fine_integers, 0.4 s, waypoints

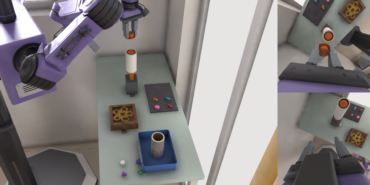R 342 -2 272, 50 8 -86, 16 -99 0, 68. L 512 -48 299, 0 1 -100, -100 -5 0, 31. Base. Camera -57 -1054 980, 39 64 -66, 86 -52 1
34192,-241,27245,-29848,-2394,-8075,6780,51178,-4775,29892,-22700,21682,113,3063,0,0,0

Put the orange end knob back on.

33780,-17,27261,-29834,-2406,-8003,6780,49818,-7787,29084,-22569,21789,-7,12,2,0,2
